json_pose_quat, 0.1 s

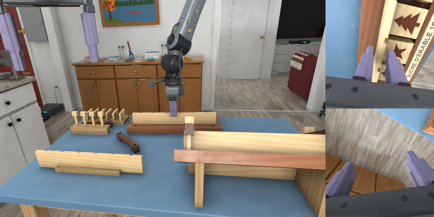R 317 46 1227, 0 0 -100, 0 100 0, 94. L -22 442 923, 0 1 -100, -84 54 0, 24. Base. Camera 680 42 1263, -83 41 -37, 46 89 -5
{"right": {"position": [0.317, 0.046, 1.227], "rotation": [0.000, 0.000, 1.000, 0.000], "gripper": 0.094}, "left": {"position": [-0.022, 0.442, 0.923], "rotation": [0.002, -0.480, 0.877, 0.003], "gripper": 0.024}, "base": [0.000, 0.000, 0.000]}

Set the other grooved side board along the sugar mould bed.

{"left": {"position": [-0.020, 0.434, 0.955], "rotation": [0.002, -0.480, 0.877, 0.002], "gripper": 0.030}}
